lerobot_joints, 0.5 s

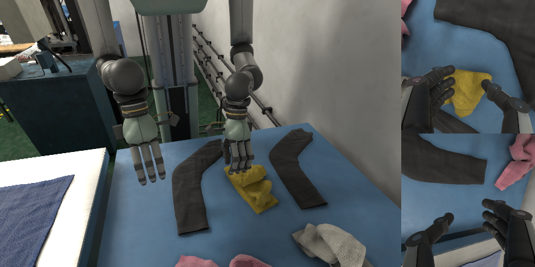R joints 1 2 -14 110 -9 -89 14, 525 -127 982, 37 6 -93, 92 14 37, 50, tips 0 -35 145, 23 32 146, 0 33 147, -23 33 146. L joints -3 7 -15 105 -31 -76 57, 488 111 910, 35 -11 -93, -93 -17 -32, 45, tips 0 32 145, 23 -31 147, 0 -31 147, -23 -31 147. Torso joints 935. Base. Camera 898 -68 1378, -77 15 -62, 21 98 -2
{"right_j1.pos": 0.7, "right_j2.pos": 2.0, "right_j3.pos": -14.1, "right_j4.pos": 110.3, "right_j5.pos": -8.8, "right_j6.pos": -88.6, "right_j7.pos": 14.4, "right_grip.pos": 39, "right_thumb_x.pos": 0.0, "right_thumb_y.pos": -34.5, "right_thumb_z.pos": 145.3, "right_index_x.pos": 23.0, "right_index_y.pos": 32.3, "right_index_z.pos": 146.3, "right_middle_x.pos": 0.0, "right_middle_y.pos": 32.8, "right_middle_z.pos": 146.6, "right_ring_x.pos": -23.0, "right_ring_y.pos": 33.3, "right_ring_z.pos": 146.4, "left_j1.pos": -3.2, "left_j2.pos": 7.5, "left_j3.pos": -15.1, "left_j4.pos": 104.9, "left_j5.pos": -30.5, "left_j6.pos": -76.4, "left_j7.pos": 56.7, "left_grip.pos": 36, "left_thumb_x.pos": 0.0, "left_thumb_y.pos": 32.3, "left_thumb_z.pos": 145.1, "left_index_x.pos": 23.0, "left_index_y.pos": -30.9, "left_index_z.pos": 146.9, "left_middle_x.pos": 0.0, "left_middle_y.pos": -30.6, "left_middle_z.pos": 147.2, "left_ring_x.pos": -23.0, "left_ring_y.pos": -31.1, "left_ring_z.pos": 146.7, "t1.pos": 934.9, "forward.pos": 0.0, "left.pos": 0.0, "turn_left.pos": 0.0}

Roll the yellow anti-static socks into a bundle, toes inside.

{"right_j1.pos": 0.8, "right_j2.pos": 2.0, "right_j3.pos": -14.1, "right_j4.pos": 110.2, "right_j5.pos": -8.8, "right_j6.pos": -88.6, "right_j7.pos": 14.4, "right_grip.pos": 40, "right_thumb_x.pos": 0.0, "right_thumb_y.pos": -35.0, "right_thumb_z.pos": 145.0, "right_index_x.pos": 23.0, "right_index_y.pos": 33.0, "right_index_z.pos": 146.2, "right_middle_x.pos": 0.0, "right_middle_y.pos": 33.0, "right_middle_z.pos": 146.4, "right_ring_x.pos": -23.0, "right_ring_y.pos": 33.4, "right_ring_z.pos": 146.3, "left_j1.pos": -5.8, "left_j2.pos": 18.0, "left_j3.pos": -21.2, "left_j4.pos": 107.5, "left_j5.pos": -24.6, "left_j6.pos": -69.2, "left_j7.pos": 56.3, "left_grip.pos": 36, "left_thumb_x.pos": 0.0, "left_thumb_y.pos": 32.8, "left_thumb_z.pos": 145.0, "left_index_x.pos": 23.0, "left_index_y.pos": -31.0, "left_index_z.pos": 146.8, "left_middle_x.pos": 0.0, "left_middle_y.pos": -29.8, "left_middle_z.pos": 147.1, "left_ring_x.pos": -23.0, "left_ring_y.pos": -31.4, "left_ring_z.pos": 146.6, "t1.pos": 934.9, "forward.pos": 0.0, "left.pos": -0.1, "turn_left.pos": 0.0}
